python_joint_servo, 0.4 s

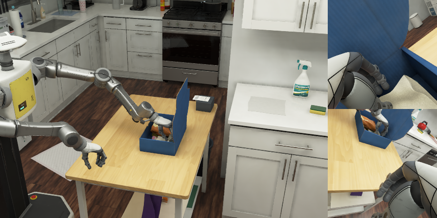R joints 79 80 -90 112 96 -33 -4, 635 -304 191, 0 0 -100, 65 76 0, 29, tips 15 28 135, 25 73 136, 7 73 135, -11 74 131. L joints 72 36 -104 53 27 -19 92, 901 220 59, 27 -2 -96, -96 9 -27, 23, tips 15 -31 134, 25 -70 135, 6 -70 136, -11 -70 131. Torso joints 745. Base. Camera 1273 -1701 1245, -18 87 -45, 98 21 0
right.servo_j([1.380, 1.401, -1.564, 1.962, 1.677, -0.581, -0.076])
right.gripper.move(0.029)
right.move_thumb(0.015, 0.028, 0.135)
right.move_index(0.025, 0.073, 0.136)
right.move_middle(0.007, 0.073, 0.135)
right.move_ring(-0.011, 0.074, 0.131)
left.servo_j([1.265, 0.627, -1.822, 0.925, 0.471, -0.325, 1.598])
left.gripper.move(0.023)
left.move_thumb(0.015, -0.031, 0.134)
left.move_index(0.025, -0.070, 0.135)
left.move_middle(0.006, -0.070, 0.136)
left.move_ring(-0.011, -0.070, 0.131)
torso.move(0.745)
base.move(0.000, 0.000, 0.000)

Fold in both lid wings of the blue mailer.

right.servo_j([1.382, 1.401, -1.564, 1.962, 1.678, -0.582, -0.076])
right.move_thumb(0.015, 0.028, 0.134)
right.move_index(0.025, 0.073, 0.135)
left.servo_j([1.328, 0.670, -1.874, 1.003, 0.501, -0.344, 1.624])
left.move_thumb(0.016, -0.031, 0.135)
left.move_index(0.025, -0.070, 0.136)
